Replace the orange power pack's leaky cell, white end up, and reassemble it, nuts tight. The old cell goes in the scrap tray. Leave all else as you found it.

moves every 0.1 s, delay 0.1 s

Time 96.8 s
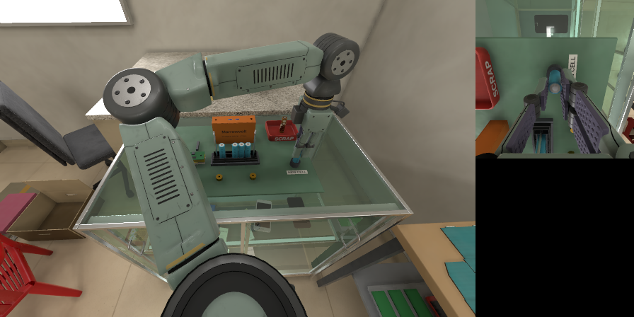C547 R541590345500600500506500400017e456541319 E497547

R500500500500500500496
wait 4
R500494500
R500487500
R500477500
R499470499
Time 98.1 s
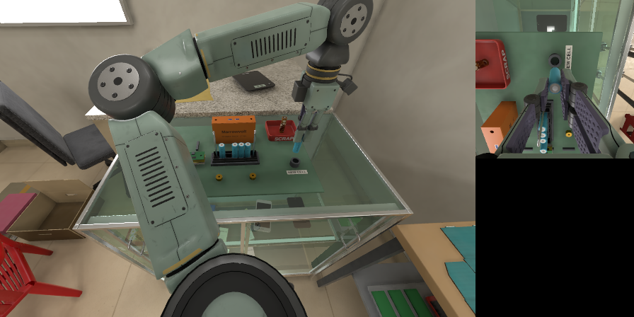C547 R537573344500600500506500400016e455535315 E497547

R449497494
R448500494501500501500
R448501494
R449501494
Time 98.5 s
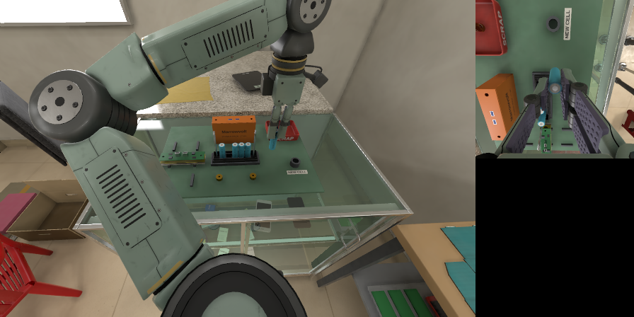C547 R518570341500600502506502400016e440538305 E497547

R450500494500500500500
R450500497501500500500e472503462
R461500510e484497473
R473500523e496498492
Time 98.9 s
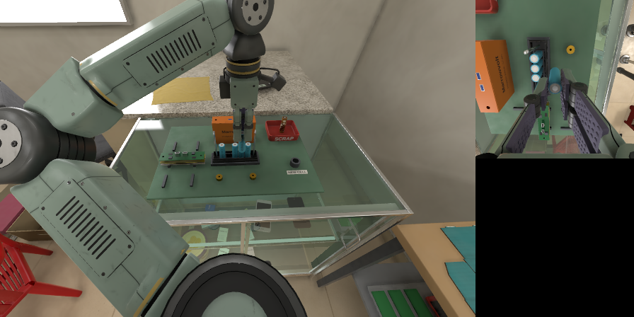C547 R496570339501600503506503400016e426543291 E497547

R488504525500500501500e503502507
R496506519
R500504509
hold
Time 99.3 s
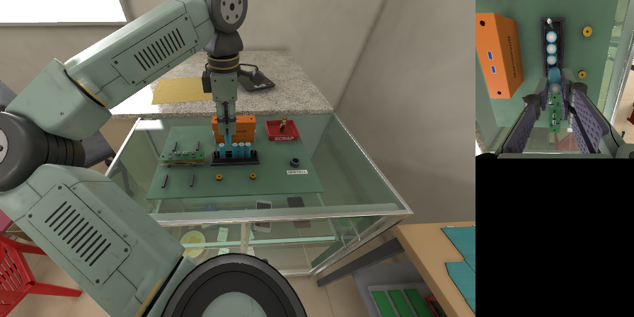C547 R489571347500600502506502400016e425543291 E497547

hold
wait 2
R500500500
R500502500
R500504500
